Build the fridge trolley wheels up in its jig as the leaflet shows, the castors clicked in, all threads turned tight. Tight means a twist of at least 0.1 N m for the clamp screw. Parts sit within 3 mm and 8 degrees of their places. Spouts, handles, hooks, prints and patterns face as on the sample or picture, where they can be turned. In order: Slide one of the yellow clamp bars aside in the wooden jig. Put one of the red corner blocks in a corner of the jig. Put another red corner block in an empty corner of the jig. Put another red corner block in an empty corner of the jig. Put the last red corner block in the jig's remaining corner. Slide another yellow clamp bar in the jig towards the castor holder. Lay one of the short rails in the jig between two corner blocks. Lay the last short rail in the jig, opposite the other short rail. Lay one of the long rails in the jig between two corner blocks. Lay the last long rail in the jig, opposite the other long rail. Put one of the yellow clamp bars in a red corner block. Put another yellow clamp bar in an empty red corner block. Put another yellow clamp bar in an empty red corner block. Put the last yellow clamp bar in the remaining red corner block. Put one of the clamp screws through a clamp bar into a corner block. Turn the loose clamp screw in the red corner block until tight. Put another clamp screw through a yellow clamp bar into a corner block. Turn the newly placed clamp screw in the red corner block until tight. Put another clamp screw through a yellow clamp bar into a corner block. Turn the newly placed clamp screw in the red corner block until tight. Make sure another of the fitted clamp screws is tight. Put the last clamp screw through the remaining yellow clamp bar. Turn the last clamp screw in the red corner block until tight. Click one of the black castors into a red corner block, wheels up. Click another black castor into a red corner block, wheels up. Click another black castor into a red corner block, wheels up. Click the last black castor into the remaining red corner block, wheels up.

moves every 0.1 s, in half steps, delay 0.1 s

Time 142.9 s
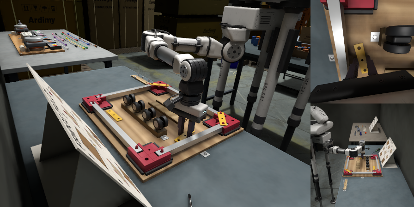C527 R527602394499600500426500567024e498542480

R460450464500538500500
R439454445500556500500
R427464436500570500500e508486453
R421474429500576502500e511494445
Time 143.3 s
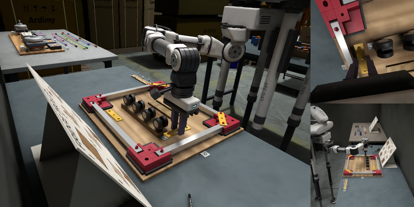C527 R516593384500600500456500590024e500537473

R419482427500576502500e515492435
R427488436498568502500
R440490447498558502500
R457494462498540502500
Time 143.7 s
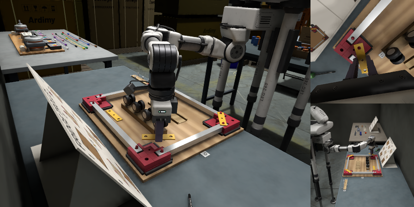C527 R501590370500600501505499600024e503536460

R475498477498524502500
R488500490498512500500
R497500497500504500500
hold
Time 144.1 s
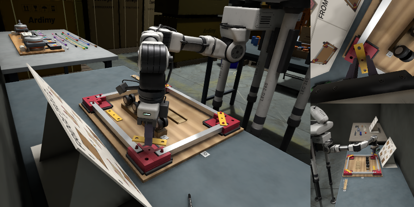C527 R498590367499600500517500599024e504536457

hold
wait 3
R500508500
R500518500
R500518500
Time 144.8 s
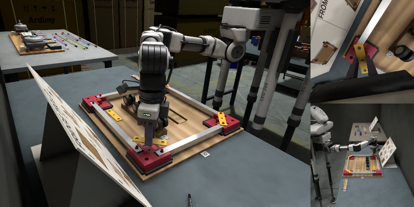C527 R498591367499600500517500599024e504537457

R500514500
R500510500
R500508500
R500510500
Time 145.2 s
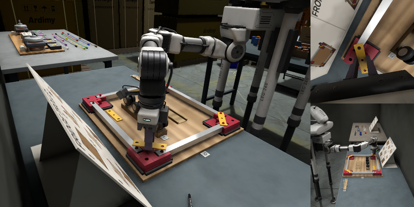C527 R498594367499600500517500599024e504538457

R500512500
R500514500
R500514500
hold
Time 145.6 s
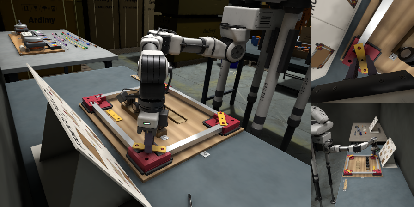C527 R498596367499600501517500599024e504539457

R500502500
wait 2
R500500500500500500512
R500496500500500500514
R498482502
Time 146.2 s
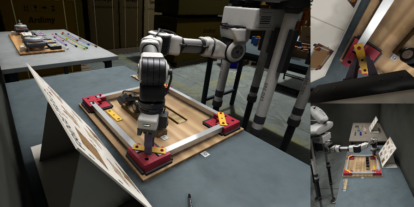C527 R498597367499600500517500599030e504539457

R492468512500504500500
R475466544500516500500
R455472577500528500500
R442482600500536500500
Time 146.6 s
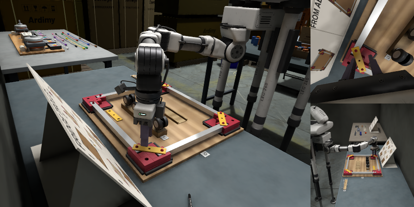C527 R493590376499600500527500596038e502536466

R439488607500538500500
R437494609500538500500
R437500609500538500500
R437502609500540498500
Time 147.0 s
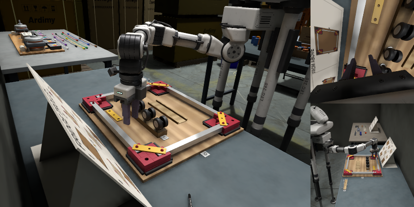C527 R479589399499600500553501585038e499534487

R437504607500540498500
R440504603502538500500
R445504596502534500500
R460502570500524500500
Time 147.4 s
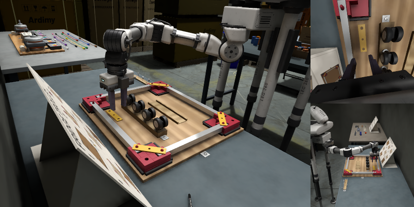C527 R466590421499600500574500567038e500534505

R475502544500516500500
R488502519
R495500507
hold
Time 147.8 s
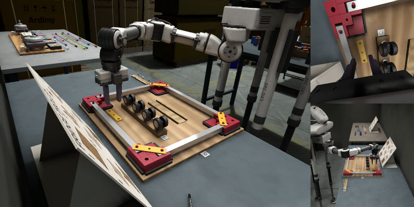C527 R462590427499600500579500561038e501534509

hold
hold
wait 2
R500514500
R500530500
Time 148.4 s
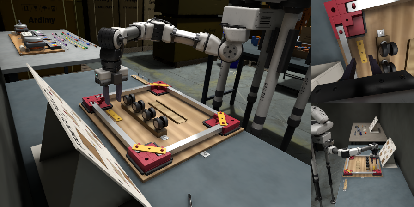C527 R462591427499600500579500561038e501535509

R500550498
R500560500
R502550500
R500532500
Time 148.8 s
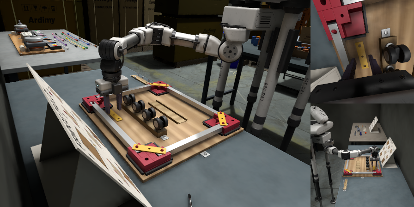C527 R462602427499600500579500561038e500540509

R500518500
R500514500
R500508500
hold
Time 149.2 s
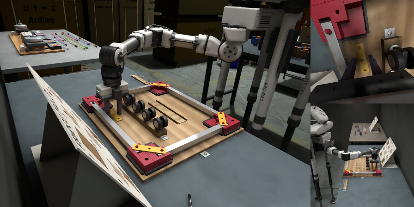C527 R462604427499600500579500561038e500541509

R500502500500500500462
hold
hold
hold
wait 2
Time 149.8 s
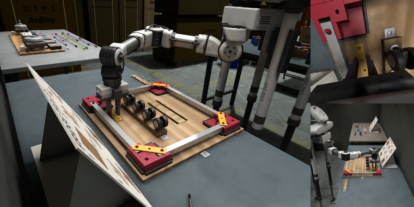C527 R462604427499600500579500561024e500541509

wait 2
R500486500
R497468503500506500500
R483444518500522500500e504478507
R466432534500540500500e507472515
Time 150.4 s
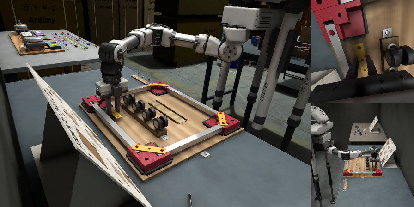C527 R461598428499600500583500556024e501539510

R444440555500562500500e508472517
R432456566500578500500
R432474566500578500500
R443486557500568502500
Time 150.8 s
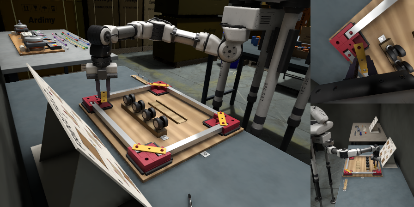C527 R448588441500600500600500508024e502534513

R461502539502548502500
R476512523500528500500
R490510508500512500500
R497504503
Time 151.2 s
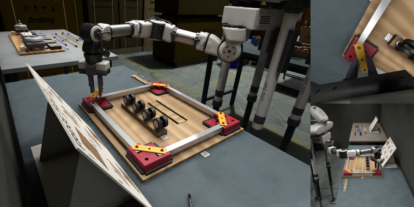C527 R442589446500600500599500483024e503534514

hold
hold
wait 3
R500508500
R500518500
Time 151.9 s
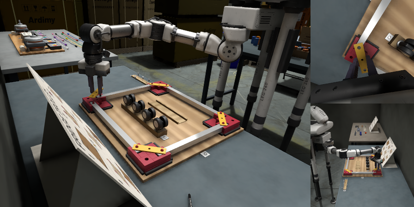C527 R442590446499600501599501483024e502534514

R500518500
R500514500
R500508502
R500508502
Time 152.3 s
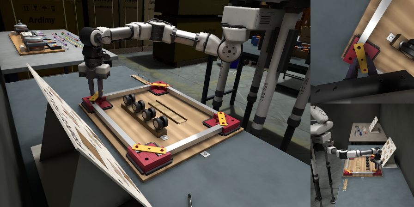C527 R442593446500600500599501483024e502536514

R498510500
R500514500
R500514500
R500514500
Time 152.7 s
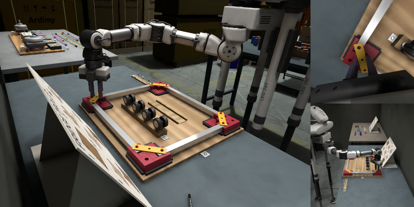C527 R442596446500600501599501483024e502537514

hold
R500504500500498500500
hold
hold
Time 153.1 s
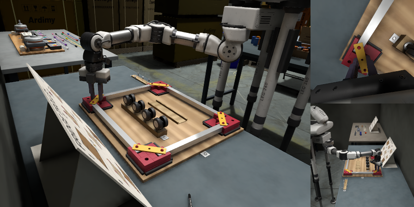C527 R442597447499600501599501484024e502538514

R500500500500500500512
R500498500
R501486504
R505474513500498500500
R513470544500490500500
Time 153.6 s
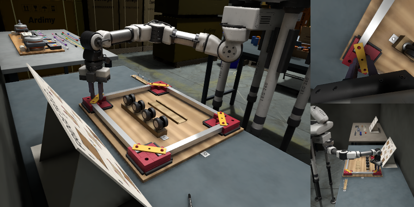C527 R443594448499600501599501484036e503536516

R521474577500482500487
R526480603500478500500
R530482610500474500500
R532484612500474498500
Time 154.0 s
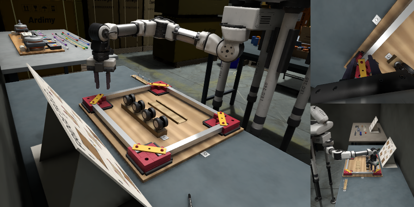C527 R447590467499600500600501500023e511534533

R532486612502474498500
R530486612502474500500
R530486612500474500500
R530486612500474498500
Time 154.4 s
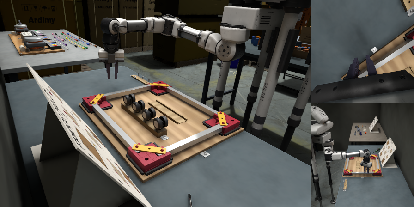C527 R454586492499600501598501519023e524533550

R530488612500474498500
R532488612502474500500
R530488612502474500500
R530488612500474498500
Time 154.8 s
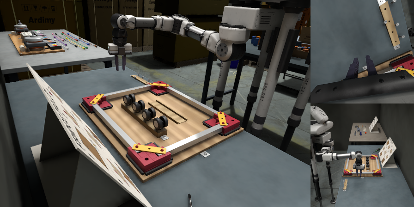C527 R460584516499600501592501538023e538533562

R530488612500474498500
R529488606500476500500
R526488595502478500500
R519492572502484500500
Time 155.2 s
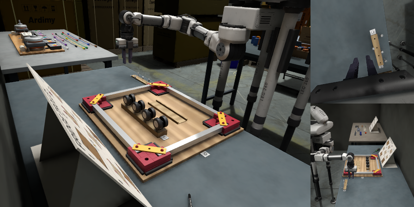C527 R466581538499600501584500554023e551533570

R512496545500490500500
R506500519
hold
R500500500
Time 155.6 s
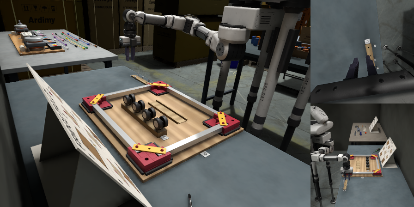C527 R468581544499600500582500558023e554534571

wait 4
R505510505
R515524511
R527546523
R538562533
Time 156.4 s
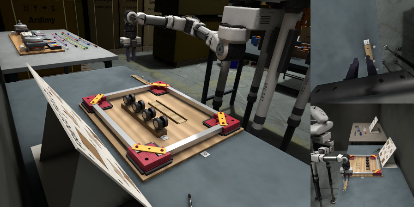C527 R470584546499600501582500558023e558536573

R542572536500498500500
R537570531
R525552521e529534510
R513534512
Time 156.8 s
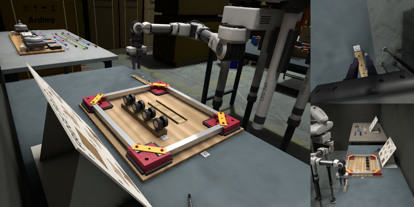C527 R478599553500600501581500558023e566544576

R505522503
R502516500
hold
hold
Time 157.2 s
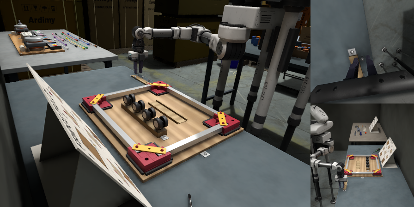C527 R479603554500600501581500558023e567546577

R498500500500500500477
hold
R500500500
hold
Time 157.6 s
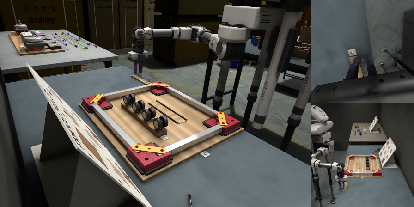C527 R479603554500600501581500558012e567546576

hold
hold
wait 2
R500484500
R499466496
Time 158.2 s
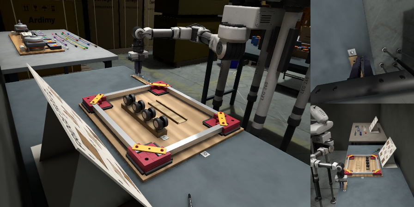C527 R479602554500600501581500558010e567545577

R491450475500490500500
R483444448500478500500
R470448418502464500500
R464460397500454498500
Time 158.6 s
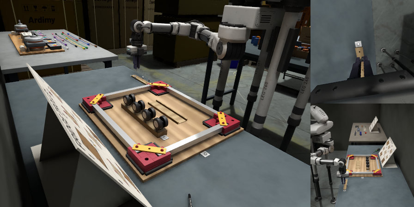C527 R475591544499600501572500570010e561539574

R459472386500450498500
R459480384500450500500
R459484382500450500500
R459488382498450500500
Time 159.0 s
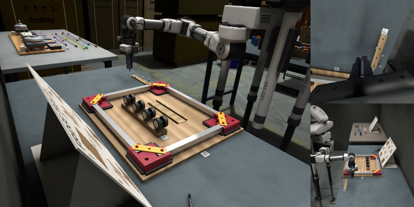C527 R467586519500600501541499591010e543536566

R459490382498448500500
R459490384500448500500
R459490384500450500500
R457492382500450502500
